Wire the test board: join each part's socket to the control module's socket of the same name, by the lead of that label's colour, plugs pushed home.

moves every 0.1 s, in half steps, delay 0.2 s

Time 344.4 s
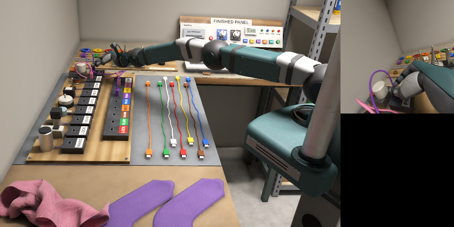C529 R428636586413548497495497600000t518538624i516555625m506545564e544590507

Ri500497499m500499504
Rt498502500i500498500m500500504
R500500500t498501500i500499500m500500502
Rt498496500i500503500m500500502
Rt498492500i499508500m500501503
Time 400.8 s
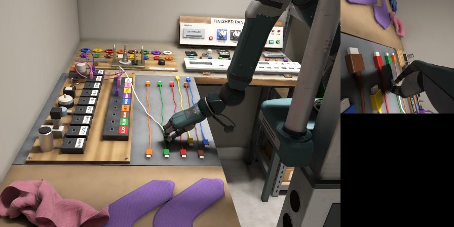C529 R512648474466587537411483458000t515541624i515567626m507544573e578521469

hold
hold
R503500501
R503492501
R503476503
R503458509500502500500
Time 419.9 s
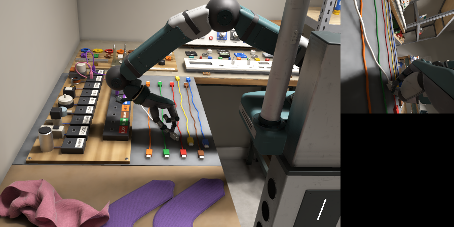C529 R510646479539583459585485550000t516540622i517557622m507544571e539552481

R515512507i499504501m500500502
R513506506i500501500
R508506505499500503500
R505508502
R503504501499500503500
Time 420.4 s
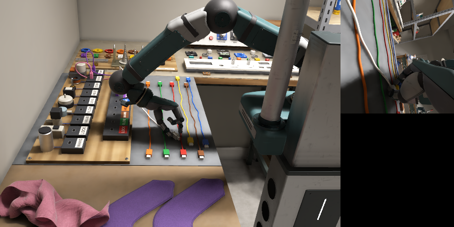C529 R514648481540582458586483549010t515530625i515566626m507543574e539553482

R502502499
hold
hold
Rt501506500i500496500
hold
Rt501506500i500496500
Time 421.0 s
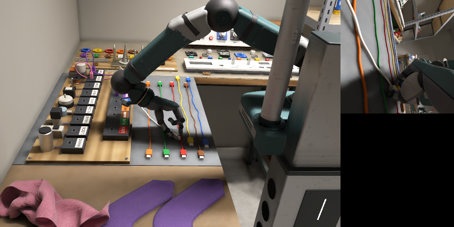C529 R514649481539582458586485549009t514530625i515565626m507543574e540552483

Rt501506500i500495500
Rt501506500
Rt501501499
Rt501506498i501494498m500500499
R500502500t502511496i502489496m500500497
Rt501509497i501492497
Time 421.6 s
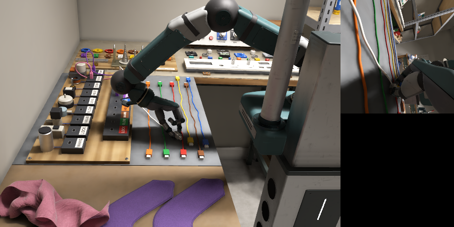C529 R514649481539582458586484549001t514536625i515560626m507543574e540552482

Rt502508498i501494498m500500497
Rt502507498m500500497
Ri501493498m500500497
Rm500500497
Rm500500497
hold
Rt501503499i501496499m500500499
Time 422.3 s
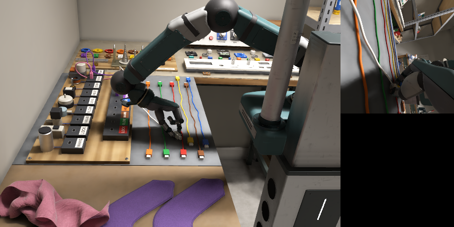C529 R514649481539582458586484549000t514537624i516559626m507544568e539552482

R502498499t499500500i500499500m500500502
Rt500498500i500502500m500500502
Rt500496500i499504500
Rt501490500i500509500m500500502
Ri500507500
R500492500i500503500m500499503
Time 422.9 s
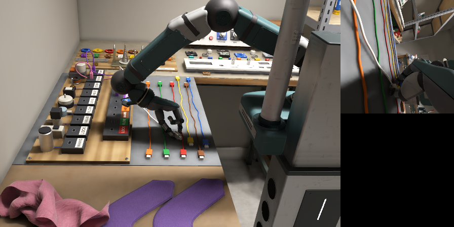C529 R514649481539582458586484549005t514533625i515562626m507544569e540552482

R500482500m499499503
R500466500t501499500m499500502
R500450500m500500502
R500454500m500501502
R502476499
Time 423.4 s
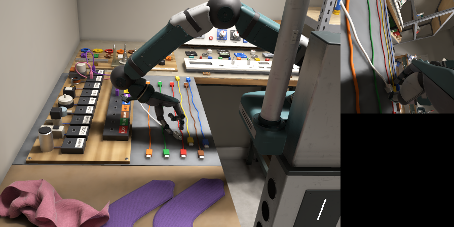C529 R514643481539582458586484549014t515526625i515568626m506543572e541550482

hold
hold
R500504500494496507500t500501500i500498500
R503510501486492514500t500505499i500494499
R504516500480486522500t500503500i500497500
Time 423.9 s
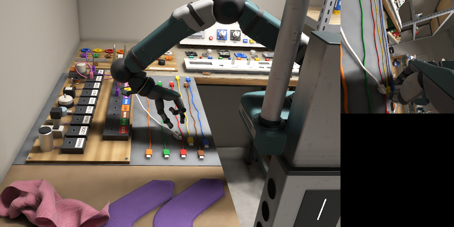C529 R514639481538582457586487550014t515526625i515567626m506543574e543545482

R504522500479484525500t500505499i500494499m500500499
R502524499485486518500t500501500i500501500m500500501
R502524499493492509500m500500501
R500522500498498505500t500499500
R500516500
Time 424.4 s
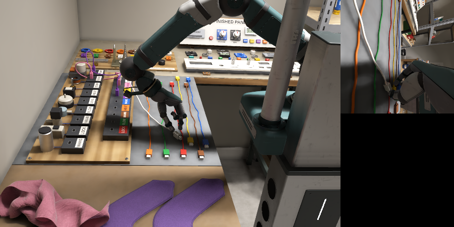C529 R514645481530581449580508560008t515530624i516563625m506543575e546541483

R502512499500500500500
R502510499
R500506500
hold
hold
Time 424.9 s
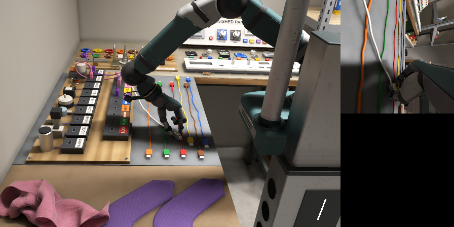C529 R514648481530581449580509560009t515530624i516564625m506544575e545543483

Rt500504500i500495500
hold
Ri500495500
Rt500503500i501495500
Ri501495500
Rt500499500i500498499m500500499
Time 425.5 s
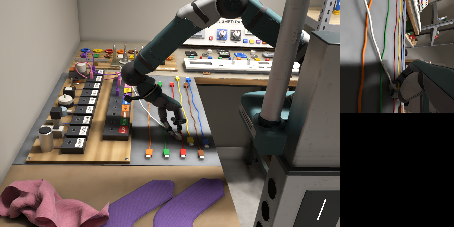C529 R514648481530581449580509560003t515533624i516559626m506544575e545543483

Rt500503499i500495498m500500498
Rt501508498i501492497m500500497
Rt501509497m500500497
Rt501509498i501492498m500500497
Rm500500497
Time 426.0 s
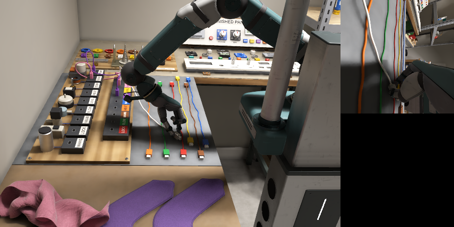C529 R514648481530581449580509560002t515534624i516557625m506544572e545543483

Rm500500497
Rm500500497
R500498500
R500490500501500502500m500500497
R500480504500502506500
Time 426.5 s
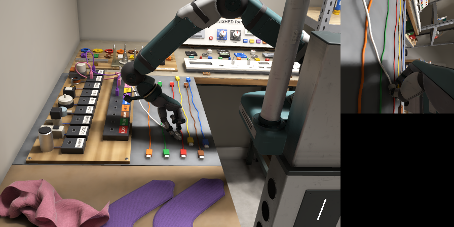C529 R514648481530581449580509560001t515534624i516557626m506544568e545543483

R495480521501504519500m500500497
R489484538500508536500
R488490547503510544500m500501498
R489494545505510543500
R488500536505508537500
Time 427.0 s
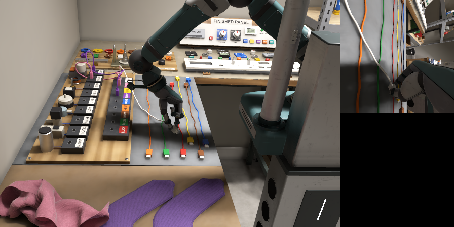C529 R512645486512585449579523557001t515534624i516557626m506544564e551535486

R491504527504504528500
R495508515502502518500
R498512505503502508500
R497514499
R499512498
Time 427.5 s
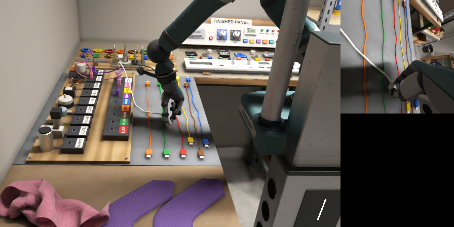C529 R509646495487586451573542554002t515534624i516557626m506545564e560526490

hold
hold
hold
Rt501506498i501494498m500500499
Rt500502499i500498499m500500499
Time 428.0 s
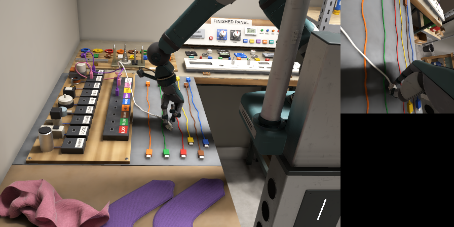C529 R509648495487586451574541553002t515534624i516557626m506545564e559527490

Rt500499500i500501500m500500501
Rt500497500i500503500m500500501
Rt500495500i499505500
Rt500491500i499511499m500498503
R500500500t500495500i499508500m500499504
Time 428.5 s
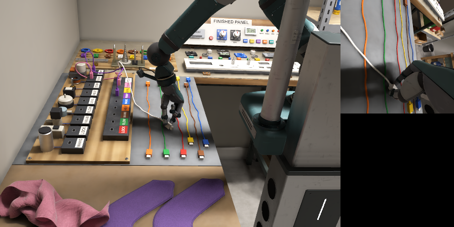C529 R509648494487586451574541553005t515532624i516559626m507545564e559527490

Rm500497505
Rm500500507
R500498500
R500496500i500503500
R500494500i500503500m500500502
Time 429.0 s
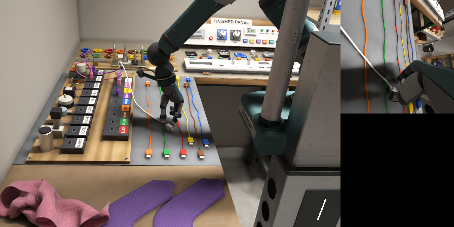C529 R509647494487586452574541553013t515526624i515566625m507543571e559527490

R503492501i500501500
R503486501i500499500
R500480500499502498500
R499478498501510485500
R501482497504520471500
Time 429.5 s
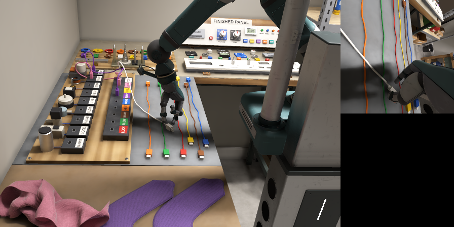C529 R509645494487586452574541553015t515526624i515568625m507543574e560526490

R501486497508524463500
R502486499509524460500
R502484499511522460500
R502486499510520464500
R502492499506512476500
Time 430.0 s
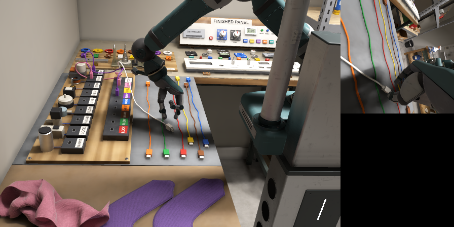C529 R510640494506591459592511538014t515526624i515567625m507543574e552534490

hold
hold
R500504500492494503500
R498508501486486507500t500504499i500496499m500500499
R497510499479476512500t500503500i500497500m499500500
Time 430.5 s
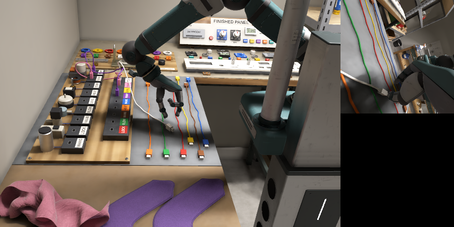C529 R510639494514591461594500534014t515526624i515567625m507543574e549538490

R497512497473470514500i500497500
R495514498471466515500t501506499i501495499m500500498
R495518498473466514500t500501500i500499500m500501500
R496522500482478509500t500503499i500496499m500501499
R497524499491490505500t499497501i499503501m500500502
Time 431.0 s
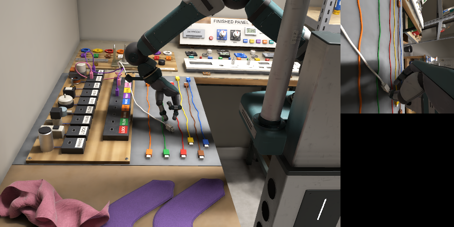C529 R509642493517581444580522556006t516531623i516562625m506543573e549538491

R499522498497496503500
R499518498
R499512498500500500500
R499510498
hold
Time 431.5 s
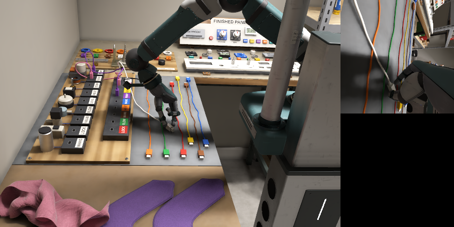C529 R509647492518579441576526559010t515529624i515565626m506543574e548540491

hold
hold
Rt500506500i501495500
hold
Ri500494500
Rt500505500i500494500
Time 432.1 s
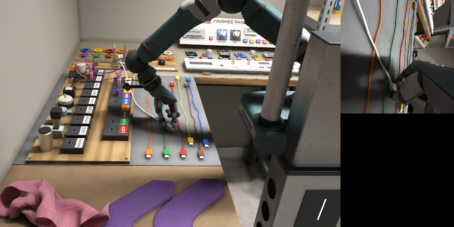C529 R509648492518579442576526559007t515531624i516563626m506543574e547541491

Rt500505500i500496500
Rt501503499i501496499m500500499
Rt501507497i502493497m500500497
Rt501510496i502489496
Rm500500497
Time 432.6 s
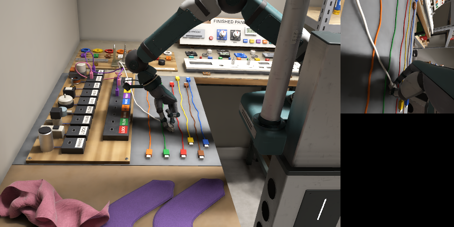C529 R509648492518579442576526559001t515535625i516559626m506543574e547541491

Rt501510497i501489496m500500497
Rm500500497
Rm500500497
hold
R500498500m500500497
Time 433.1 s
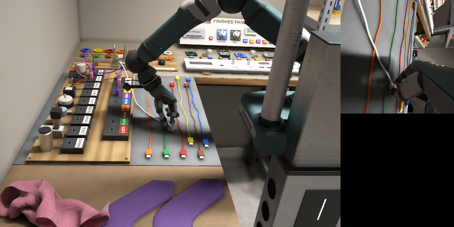C529 R509648492518579442576526559000t515536624i516558625m506544568e547541491

R500492500
R501484502m500500497
R503476501
R503468509503504501500m500501498
R506462523507512506500
R511462541511520513500
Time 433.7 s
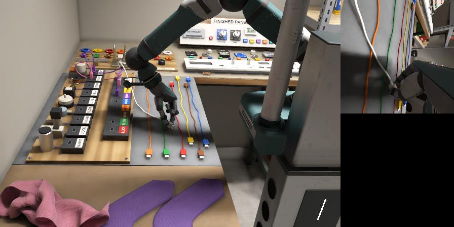C529 R509645492518579441576526559000t515536624i516558625m507544565e548539491

R515464558516530520500
R517468568519536523500
R519472568519536523500
R516472567518536521500
R516472567518538521500
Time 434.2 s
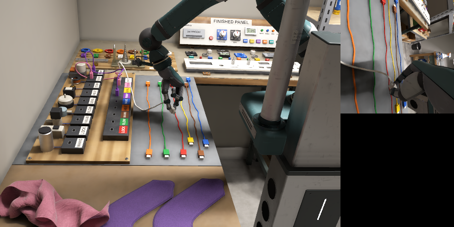C529 R511636505495586449584531544001t515536624i516558625m507545564e560527496

R515474558516536520500
R513478546514528516500
R507486530509518512500
R500496513504508505500
R498500501
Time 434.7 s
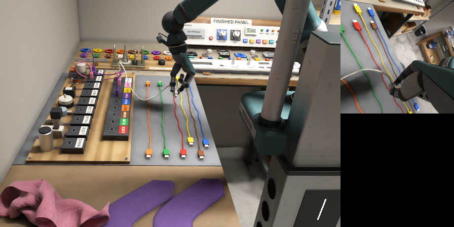C529 R514629524463588470588544521001t515536624i516558625m507545564e575517499

hold
hold
hold
hold
R499498498
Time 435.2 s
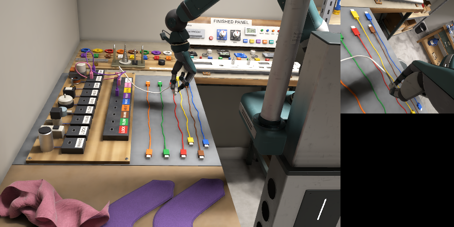C529 R514629525462588472588544519001t515536624i516558625m507545564e575517499

hold
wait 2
R500500500 B496500499
B484500499
B468500500
R500498494 B455500500
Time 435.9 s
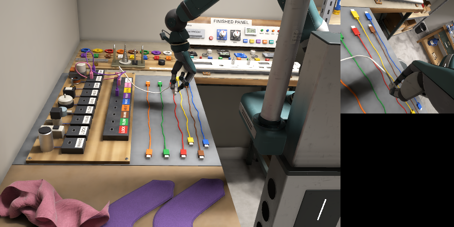C529 R514629524462588472588544519001t515536624i516558625m507545564e575517496

B447500500
R499500498 B446500500
B452500501
B463500501
B478500500
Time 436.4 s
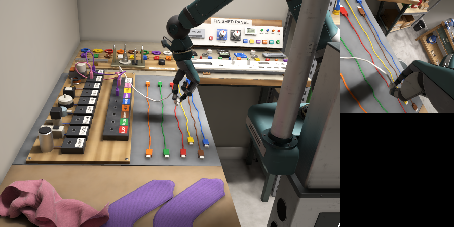C529 R516629498462588472588544519001t515536624i516558625m507545564e577517470

hold
hold
hold
hold
hold
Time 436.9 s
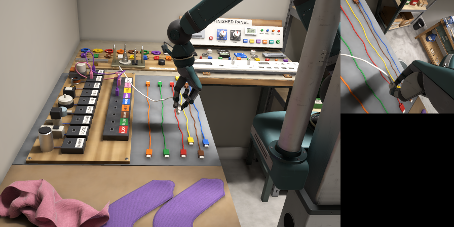C529 R516629491462588472588544519001t515536624i516558625m507545564e577517465

hold
R495512504
R489524504
R482538509
R478548510
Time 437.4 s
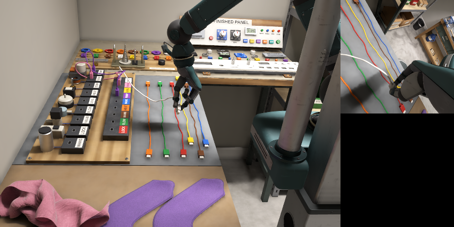C529 R516630491462588472588544519001t515536624i516558625m507545564e575518466

R479550512
R483546511
R488536509
R494528507
R498520505501502502500
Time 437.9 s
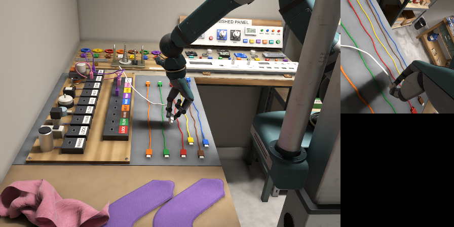C529 R511641494462588472588544519001t515536624i516558625m507545564e568525469

R500516504
R499512503
R501508502
R500506500
hold
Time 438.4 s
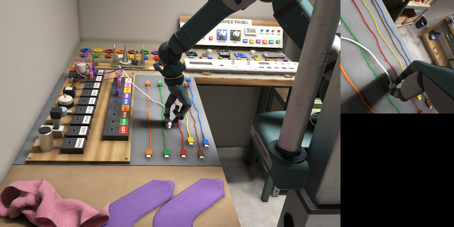C529 R510647495461588472587545519001t515536624i516558625m507545564e565528471

hold
hold
hold
hold
Rt501505499i501495499
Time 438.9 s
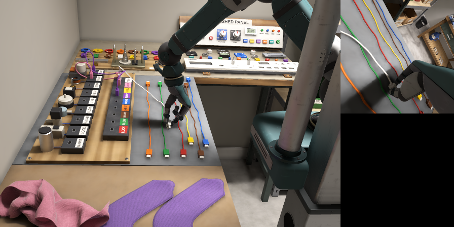C529 R510647495461588472587545519001t515535624i516557625m507545564e565528472

Rt500501500i500499500
Rt500498500i500502500
Rt500496500i500504500
Rt500492500i500509500m500500502
Ri499508500m500498504
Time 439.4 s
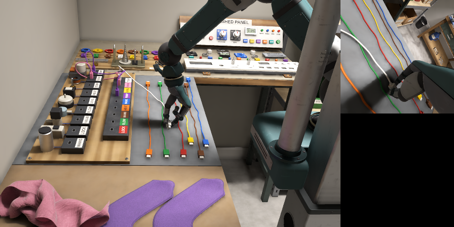C529 R510648495461588472588545519005t516533624i516560625m507545564e565528472

Ri499508500m500498505
Ri499508500m500498505
Rm500499504
Ri499507501m500500502
R503500501m500500502
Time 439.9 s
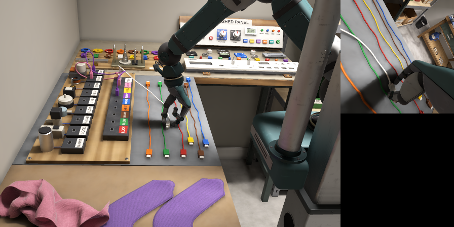C529 R510648495461588472587545519013t515526624i516566624m507542571e565528471

R503498501i499507502
R502496499m500501502
R500494500i499505501
R500490500
R500482500m500501501
R500478500494500489500i500497500
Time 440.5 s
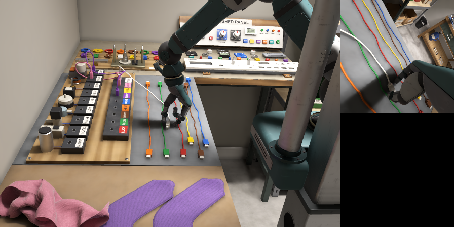C529 R510647495461588472588545519016t515526625i515571626m507543573e565528471

R500478500485500471500i501495500
R496482501481500460500
R497484503479502454500
R499484503477500455500
R499486503477500455500
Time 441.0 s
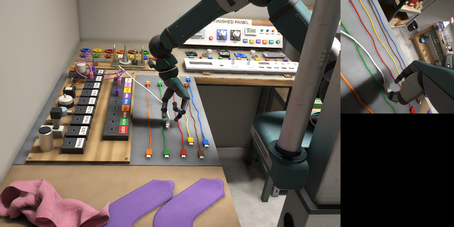C529 R510642495477591465594530515015t515526625i515568626m507543574e561533473

R501490502482500464500
R500496500491500482500
R502498499
hold
hold
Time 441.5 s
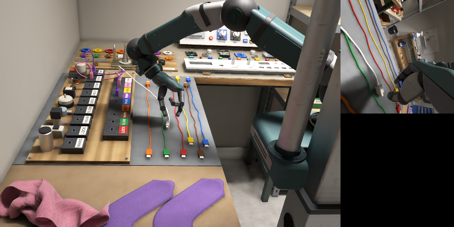C529 R511638495506587450599500512015t515526625i516567626m507544574e551550478

hold
R500510500515512499500
R497520499530524500500
R496524495537530501500
R496524495535530502500
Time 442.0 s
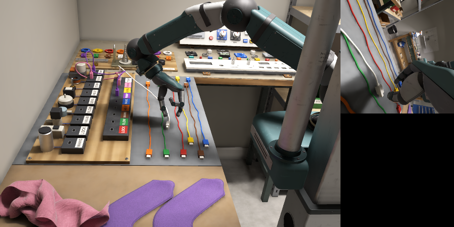C529 R511639495505588454600499509015t515526625i516567626m507544574e551549478

R497524497522518501500
R499522498506506500500
R500518500
R503512501
R504508500
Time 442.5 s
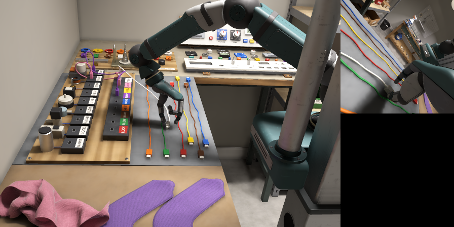C529 R510646495497597475599500489015t515526625i516567626m507544574e551548476

R504504500
R506498500
R506494500
R508492499t500501500
R510492498500500500500
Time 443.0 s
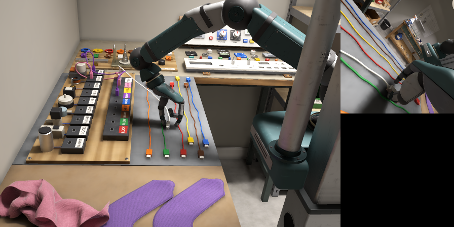C529 R510648495497597475599500489015t515526625i516567626m507544574e551548476

R510494498
R510494498
R510494498
R512496498500502500500
R515498499
